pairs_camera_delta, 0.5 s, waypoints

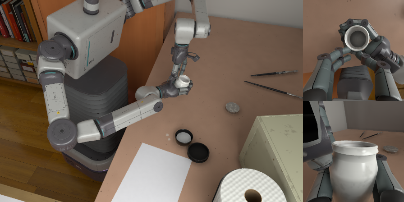R 176 -83 1249, 85 -27 45, 51 65 -57, 0, tips 0 -8 141, 12 5 141, -12 0 141. L 118 -120 1209, -4 69 73, -49 62 -61, 10, tips 0 13 143, 12 -14 145, -12 -12 146. Camera 1728, 1 -70 -71

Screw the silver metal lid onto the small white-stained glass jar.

R: position x=-1 y=-3 z=+0 rotation rx=-0.6 ry=+0.4 rz=-0.1 grip=+1 thumb thumb_x=+0 thumb_y=+19 thumb_z=-11 index index_x=+0 index_y=-14 index_z=-5 middle middle_x=+0 middle_y=-13 middle_z=-7 | L: position x=+1 y=+1 z=-1 rotation rx=-0.3 ry=+0.1 rz=+0.0 grip=-10 thumb thumb_x=+0 thumb_y=-20 thumb_z=-9 index index_x=+0 index_y=+20 index_z=-8 middle middle_x=+0 middle_y=+18 middle_z=-8
